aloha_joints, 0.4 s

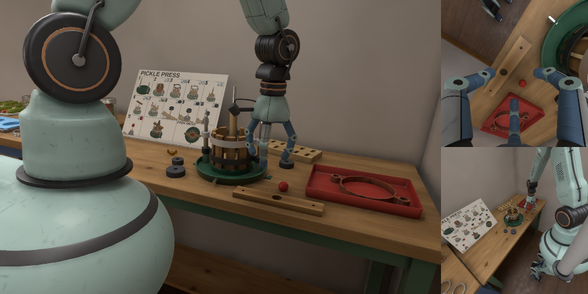R joints 32 24 124 6 29 -44, 337 -211 117, 0 1 -100, 99 11 0, 74, tips 0 -45 147, 39 23 146, -39 22 147. Torso joints 315. Base. Camera -321 -384 366, 86 39 -32, 42 -91 2
[0.559, 0.425, 2.156, 0.110, 0.502, -0.768, 0.52, 0.000, -0.045, 0.147, 0.039, 0.023, 0.146, -0.039, 0.022, 0.147, 0.315, 0.000, 0.000, 0.000]

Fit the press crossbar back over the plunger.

[0.606, 0.492, 2.176, 0.111, 0.409, -0.736, 0.52, 0.000, -0.045, 0.147, 0.039, 0.023, 0.146, -0.038, 0.023, 0.147, 0.315, 0.000, 0.000, 0.000]
